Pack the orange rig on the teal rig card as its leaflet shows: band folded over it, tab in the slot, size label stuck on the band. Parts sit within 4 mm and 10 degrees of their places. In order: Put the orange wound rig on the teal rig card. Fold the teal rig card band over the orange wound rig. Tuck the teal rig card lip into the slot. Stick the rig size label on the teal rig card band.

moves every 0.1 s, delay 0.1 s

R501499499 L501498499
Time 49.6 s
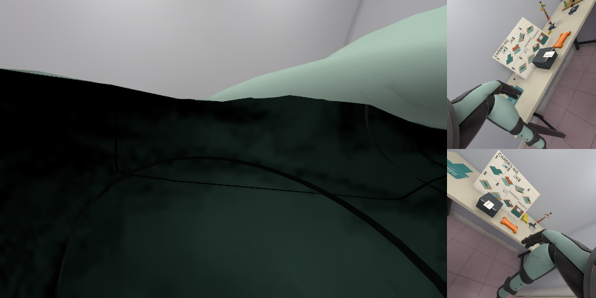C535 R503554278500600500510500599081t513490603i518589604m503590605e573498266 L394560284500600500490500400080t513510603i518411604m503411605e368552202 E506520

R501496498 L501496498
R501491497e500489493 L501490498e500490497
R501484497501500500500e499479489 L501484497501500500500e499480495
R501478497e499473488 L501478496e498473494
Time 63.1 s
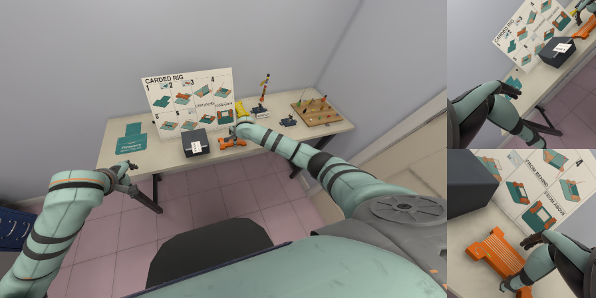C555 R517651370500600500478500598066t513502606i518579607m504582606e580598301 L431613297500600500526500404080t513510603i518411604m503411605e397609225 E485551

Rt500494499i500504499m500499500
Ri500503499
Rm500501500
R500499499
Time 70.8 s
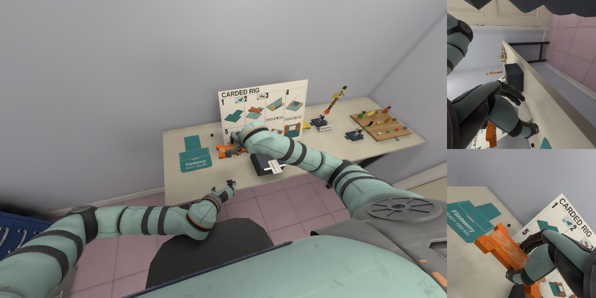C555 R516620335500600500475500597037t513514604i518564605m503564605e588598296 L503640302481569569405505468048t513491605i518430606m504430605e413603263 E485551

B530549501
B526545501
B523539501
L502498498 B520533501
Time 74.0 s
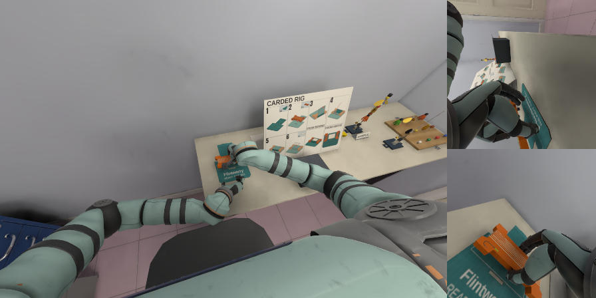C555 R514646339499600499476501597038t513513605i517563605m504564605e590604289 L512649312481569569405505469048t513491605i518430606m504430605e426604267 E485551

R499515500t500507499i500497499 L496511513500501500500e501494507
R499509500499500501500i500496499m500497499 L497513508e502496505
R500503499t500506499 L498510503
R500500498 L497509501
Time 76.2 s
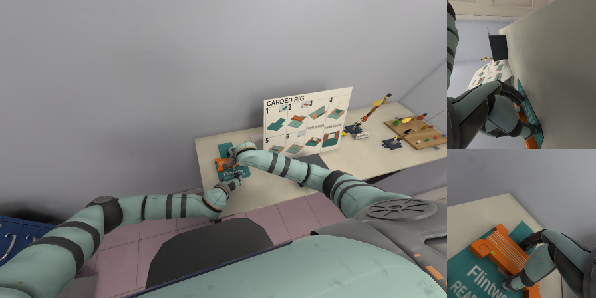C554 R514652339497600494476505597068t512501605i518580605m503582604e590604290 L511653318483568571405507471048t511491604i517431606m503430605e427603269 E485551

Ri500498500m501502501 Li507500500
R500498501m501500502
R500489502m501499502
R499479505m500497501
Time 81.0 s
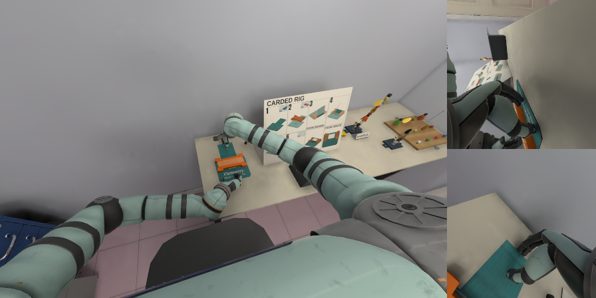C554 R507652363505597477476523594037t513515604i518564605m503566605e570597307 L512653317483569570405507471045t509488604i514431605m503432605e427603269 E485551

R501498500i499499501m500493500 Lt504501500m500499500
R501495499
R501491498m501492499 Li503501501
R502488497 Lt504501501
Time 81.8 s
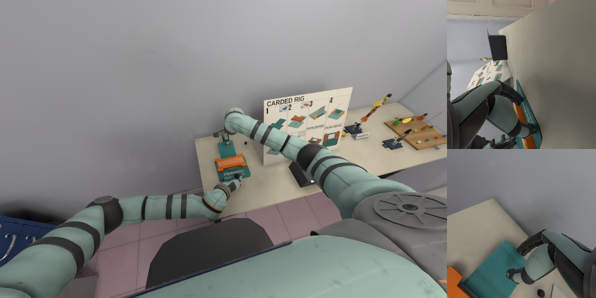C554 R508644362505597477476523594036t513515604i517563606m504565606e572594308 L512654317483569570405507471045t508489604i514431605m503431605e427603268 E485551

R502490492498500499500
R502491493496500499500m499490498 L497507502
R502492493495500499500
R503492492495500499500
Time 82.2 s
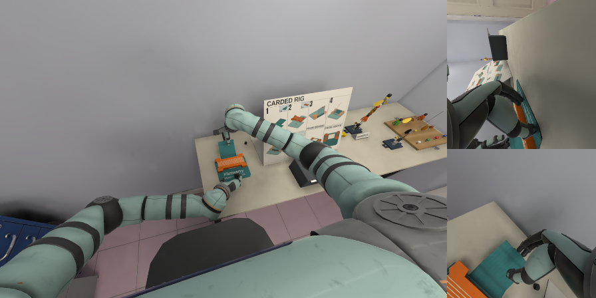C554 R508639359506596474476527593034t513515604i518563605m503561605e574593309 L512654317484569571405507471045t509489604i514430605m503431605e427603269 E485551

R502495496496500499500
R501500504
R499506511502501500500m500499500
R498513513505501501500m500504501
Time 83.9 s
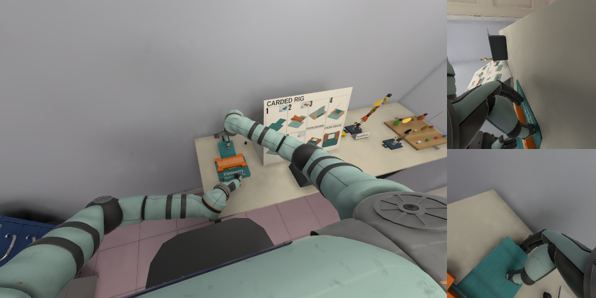C554 R509651363508595469477532592049t513509604i518570605m503570605e568594309 L511654317484569571405507471045t509489604i514430605m503431605e427603269 E485551

R504489490488500497500t500486500i499515500m500515500
R504488488488500497500t500490499i499507500
R505492486490500498500i500502500
R506497484492500498500
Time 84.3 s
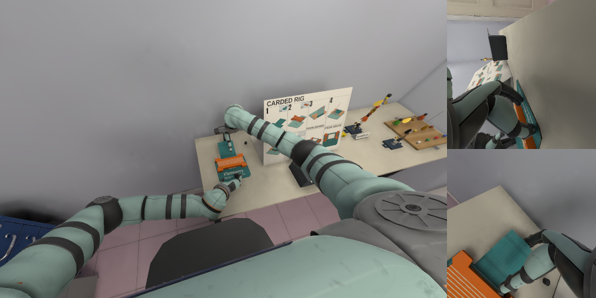C554 R511647357512588453478548585081t513493604i518588605m503587605e568592310 L511654317484569571405507471045t509489604i514430605m503431605e427603269 E485551

R506501483493500498500
R505504484493500498500
R504503486493500498500
R503501487493500498500
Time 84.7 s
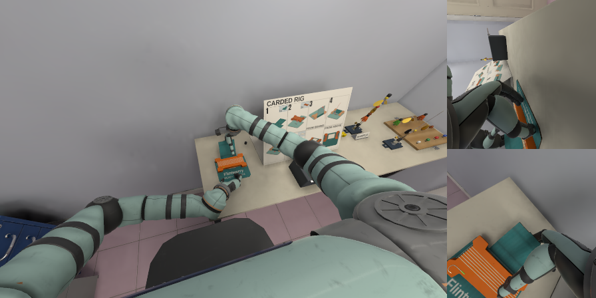C554 R513647350514582444480557580081t512491604i518586605m503587605e569593310 L511654317484569571405507471045t509489604i514430605m503431605e427603269 E485551

R503499489492500498500i500502499
R503497490492500498500m501501500
R502495492491500498500
R502493493491500498500
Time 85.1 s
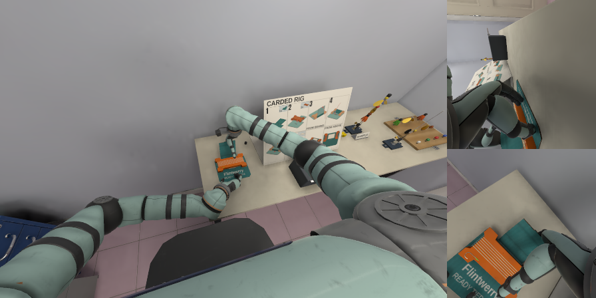C554 R514646345516575436482566573081t512491604i518586605m503587605e569592310 L511654317484569571405507471045t508489604i514430605m503431605e427603269 E485551

R502493493491500498500i500503499
R502494492491500498500m500499500
R502497492491500498500i499500500m499498501
R502498493492500498500i499498500m499497501
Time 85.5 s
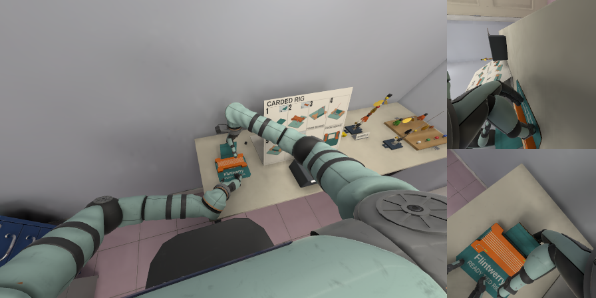C554 R515643342518566427484575564081t512491604i518590604m504590604e567590312 L512654317484569571405507471045t508489604i514430605m503431605e427603268 E485551

R501499494494500498500m499496501
R501500494i500498501
R501501496498500500500i500499500m500496501
Ri501500500
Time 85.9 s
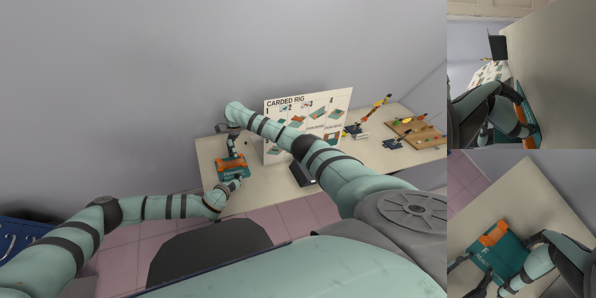C554 R516642340519561423485579559081t513491604i517587605m503590605e567589312 L512654317484569571405507471045t508489604i514430605m503431605e427603268 E485551

hold
Rm500495501
Rt500504501i500499500m500494501
R501501498501500500500i500497500m500493501
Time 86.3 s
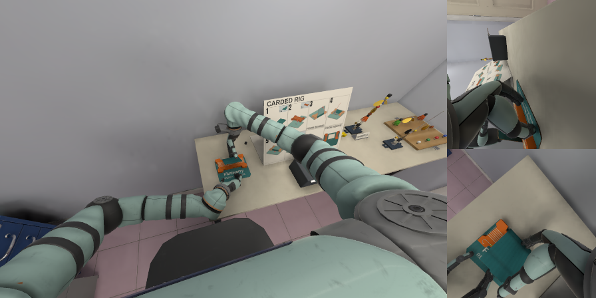C554 R516643340519561423485579559081t513491604i518586605m503589605e567589312 L512654317484569571405507471045t508489604i514430605m503431605e427603268 E485551

R501503498503500501500t500507501i500497500m500494501
R501504497506500502500t500505500m500494500
R501505496509500502500i500500499m500494500
R502505495512500504500m500495500
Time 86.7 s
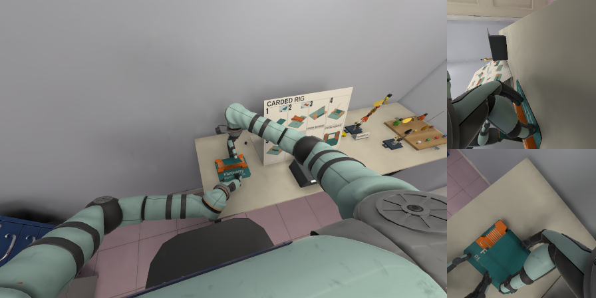C554 R516644340518567428483574565072t513498605i517581606m503585605e571592310 L512654317484569571405507471045t508489604i514430605m503431605e427603268 E485551

R502505495514501507500t500502500i500504499m500498500
R503506495514501509500t500511501i500498500m500496500
R504506494514501509500t501519500i500493501m500494500
R503505494515501509500t500516500i500492501
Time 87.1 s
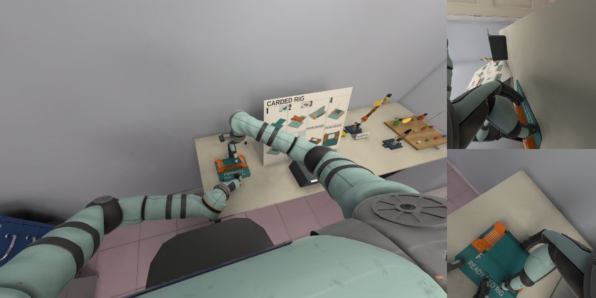C554 R516646339509583445477556580065t513503605i517581607m503581605e581597303 L511654317484569571405507471045t508489604i514430605m503431605e427603269 E485551

R503505494515502510500t500508500i500494500
R503505494514502510500t500497501i500495499e520516472
R503505494514502510500t500492500i500498498m500500501
R502506494514503510500t500498499i500497498m500495500
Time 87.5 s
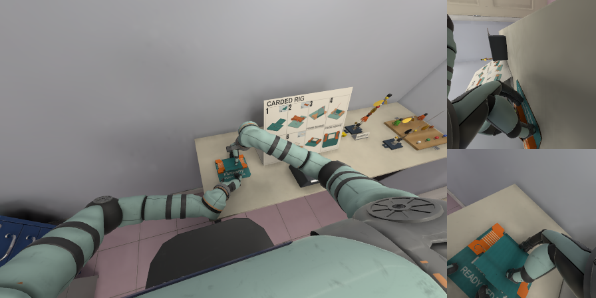C554 R517648338495594465473532591051t513513606i517576607m503577605e590603292 L511654317484569571405507471045t508489604i514430605m503431605e427603269 E485551

R501506494515503509500t500499499i500499499m500496500
R500506495515503507500t500500499
R500506496515503506500i501500500
R500506497512503505500t500498500
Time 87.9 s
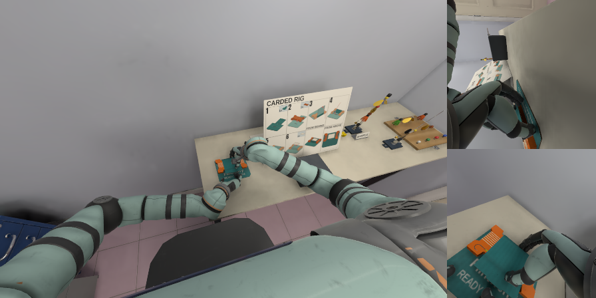C554 R517650337482598488474507596054t513510604i517576606m503576605e595608280 L511654317484569571405507471045t508489604i514430605m503431605e426603269 E485551

R500507499510502503500i500501499m500498500
R499506501507501502500t500499500
R498504504505501501500
R498504506i500501500
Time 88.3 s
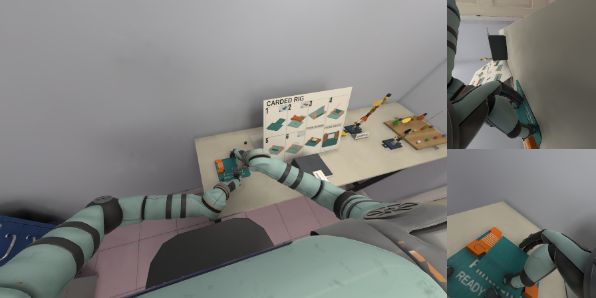C554 R517651337478598500477495597058t513505604i518576605m503575605e595610276 L511654318483569571405507471045t508489604i514430605m503431605e426603269 E485551

R498504508
R497504509t499497500i500502500m500505500
R497504510t499496500i500503500m500506500
hold
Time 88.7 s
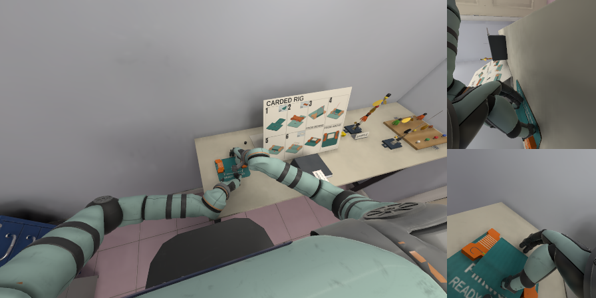C554 R516651340478598501477494597066t513498604i518577605m503576605e594610278 L511654318483569571405507471046t508489604i514430605m503431605e426603270 E485551

Rt499500501
Rt499503501
R500500501500500500500 L500500501500500500500
Rt499506501
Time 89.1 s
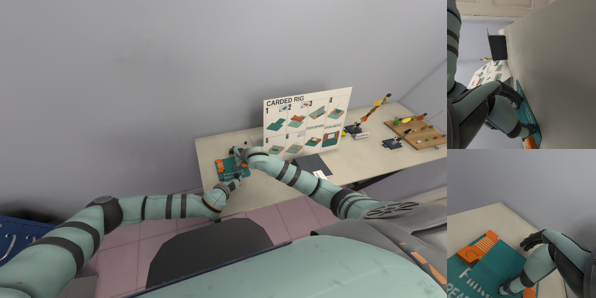C554 R516651341478598500477495597073t513494604i518580605m503580605e594609278 L511654317483569571405507471046t509489604i514430605m503431605e426603269 E485551

Rt498506501
Rt498508501 L499501500
hold
Rt498509501
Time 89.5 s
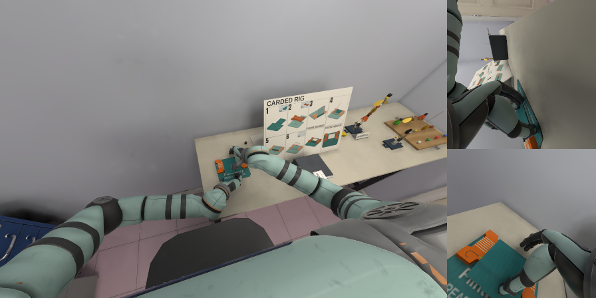C554 R516651340478598499477496597072t513495604i518580605m503580605e594609278 L511653317484568571405508471046t510490604i516431605m503431605e426603269 E485551

Rt498509501
R498503503502500500500t498510501
R497505506504500500500
R498506507t498511502
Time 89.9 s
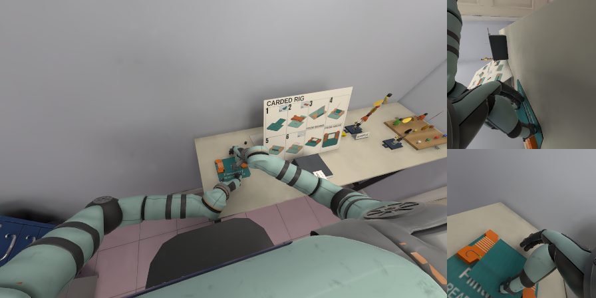C554 R516651341478598500477495597072t513496604i518580605m503580605e593610278 L511653317484568571405507471046t510490604i516431605m503431605e426603269 E485551

R498505506503500500500t498511502
R499505505t498512502
Rt498514502
Rt498516502
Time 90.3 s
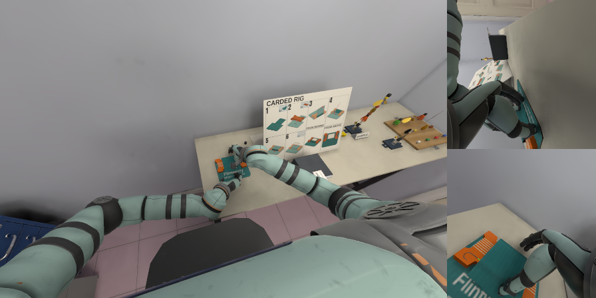C554 R515651342478598501477494597074t513493604i518580605m503580605e593609279 L511653317483568571405507471046t510490604i516431606m503431605e426603269 E485551

Rt498517502
hold
Rt497518502
hold
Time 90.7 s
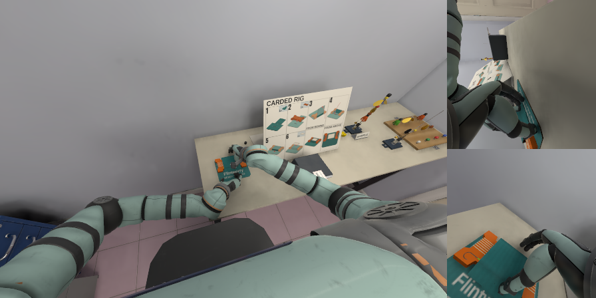C554 R515651342478598501477494597072t513495604i518580605m503580605e593609279 L511653317483568571405507471046t510490604i516431606m503431605e426603269 E485551

Rt497518501
Rt497519501
hold
Rt497519501
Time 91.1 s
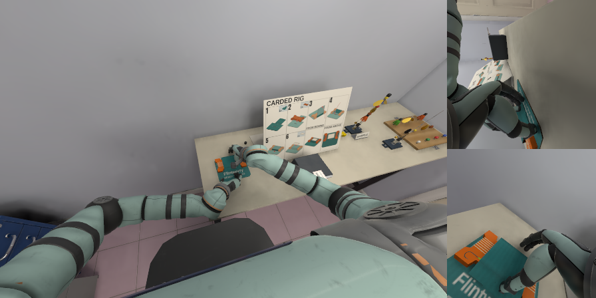C554 R515651342478598501477494597069t513498604i518580605m503580605e593609279 L511653318483568571405507471046t510490604i516431606m503431605e426603269 E485551

hold
hold
hold
R499504501495499499500 L499503501498500501500
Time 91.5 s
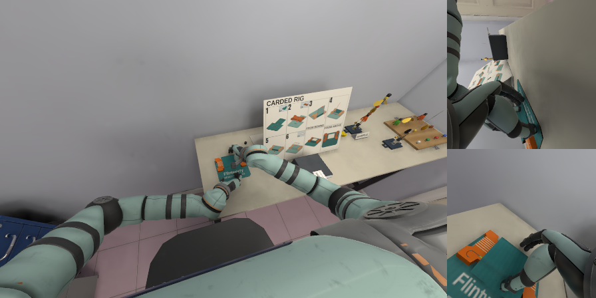C554 R515651342478598501477494597068t513499604i518580605m503580605e593609279 L511653318483568571405507471046t510490604i516431606m503431605e426603269 E485551

R499502499489498497500 L498505501
R500500498493498498500 L497507501498499501500
R501500497t499509500 L497508501498499502500
R501501496502500500500t499505500 L497508502
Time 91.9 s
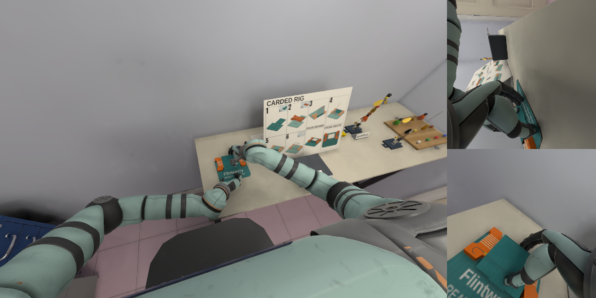C554 R515651340481598489475506597059t512508605i518580605m503580605e593608282 L511654317483569570405507470046t509489604i514430605m503431605e427603269 E485551

R501501496504500501500t499501500
R501503497506501502500t499498500
R501504499508502502500t499495500
R501504500507501501500t500493500
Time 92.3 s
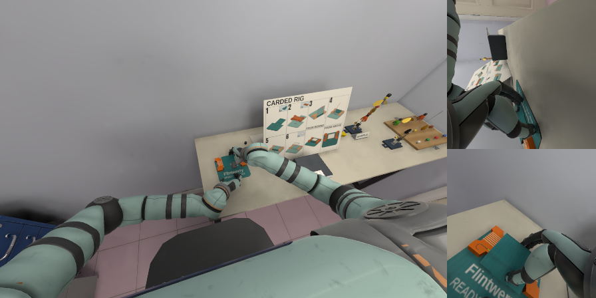C554 R516652339479598495476500597059t512509605i518581605m503581605e594609278 L511654317483569570405507470046t509489604i514430605m503431605e427603269 E485551

R501503500506501501500t500493500
R500503500504501501500t500493500i500499501
Rt500495499
Rt500495499
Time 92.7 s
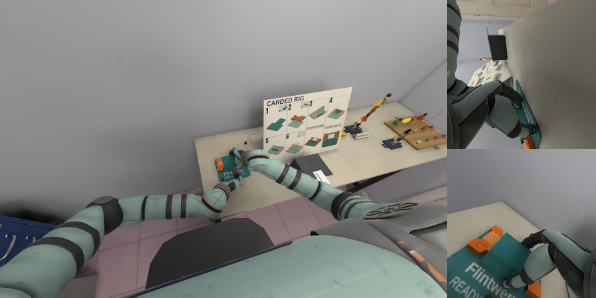C554 R516652339478598502477493597067t512502605i518581605m503581605e594611276 L511654317483569570405507470046t509489604i514429605m503431605e427603269 E485551

hold
Rt500496499i500498500
hold
hold
